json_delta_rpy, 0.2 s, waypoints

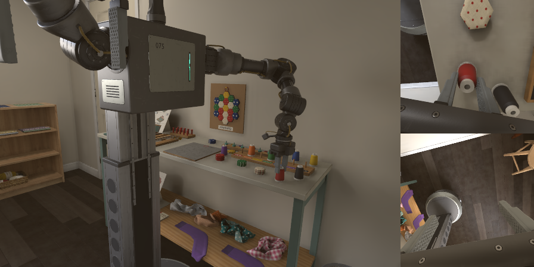R 426 -467 1249, 0 0 -100, 0 -100 0, 110. L 388 394 851, 0 0 -100, 31 95 0, 33. Base. Camera 721 -604 1226, -60 77 -22, 79 62 2

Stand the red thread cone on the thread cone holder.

{"right": {"position": {"x": -0.1, "y": 0.1, "z": 0.1}}, "left": {"position": {"x": -2.5, "y": 3.1, "z": 24.9}, "rotation": {"roll": 0.0, "pitch": 0.0, "yaw": 1.0}, "grip": 0.22}, "base": {"forward": -0.1, "left": 0.0, "turn_left": 0.0}}
